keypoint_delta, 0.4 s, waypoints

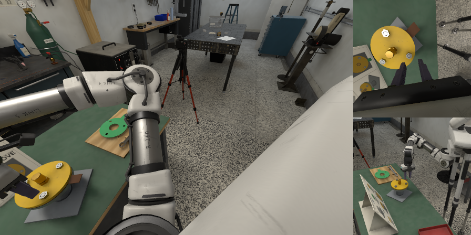R -402 386 126, 1 100 0, 92 -1 -38, 32. Base. Camera 575, 0 68 73, 100 0 0

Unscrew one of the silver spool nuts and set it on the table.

R494559508498499499498500500 B500500500
